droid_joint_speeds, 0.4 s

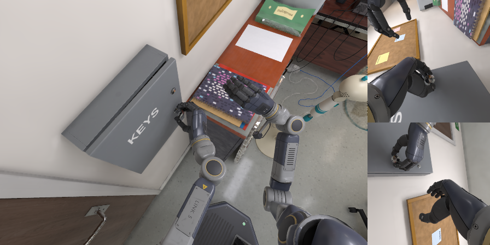R joints 91 23 -25 100 114 -61 -119, 416 -522 338, 93 -36 -1, 26 66 71, 64, tips 15 7 124, 21 86 126, 4 86 126, -12 86 122, -28 89 109. L joints -34 99 -112 57 22 -46 29, 526 -358 293, 94 -5 -35, -1 99 -16, 25, tips 15 -27 124, 21 -67 126, 4 -67 126, -12 -60 122, -28 -62 109. Torso joints 714. Camera 344 -165 844, 26 -29 -92, -84 -54 -7

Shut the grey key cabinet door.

[-0.01, 0.00, 0.00, -0.01, 0.00, 0.00, -0.01, 0.34, 0.000, 0.000, 0.000, 0.000, 0.000, 0.000, 0.000, 0.000, 0.000, 0.000, 0.000, 0.000, 0.000, 0.000, 0.000, -0.08, -0.05, 0.00, -0.17, 0.02, -0.02, -0.04, 0.90, 0.000, 0.000, 0.000, 0.000, 0.000, 0.000, 0.000, 0.000, 0.000, 0.000, 0.000, 0.000, 0.000, 0.000, 0.000, 0.000]
